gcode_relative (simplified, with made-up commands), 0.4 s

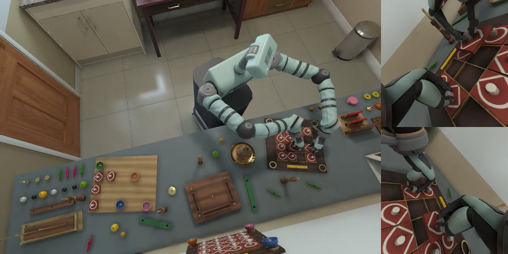R 624 91 81, 5 3 -100, 100 -8 4, 5, tips 13 29 104, 20 46 106, 5 48 105. L 690 193 34, 5 -1 -100, -71 70 -5, 7, tips 13 -27 105, 20 -47 106, 5 -46 106. Base. Camera 573 -529 1182, -33 12 -94, 51 86 -7

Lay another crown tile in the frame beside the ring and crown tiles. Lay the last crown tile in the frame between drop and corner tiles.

T1 G91 G1 X-0.2 Y5.8 Z-29.9 A0.1 B-0.1 C-0.5 S0.0
T2 G91 G1 X-3.5 Y-0.3 Z40.9 A0.2 B1.1 C2.0 S22.9
T2 M100 (thumb) -0.2 9.1 0.2
T2 M100 (index) -0.1 -11.1 0.2
T2 M100 (middle) 0.0 -12.1 0.2
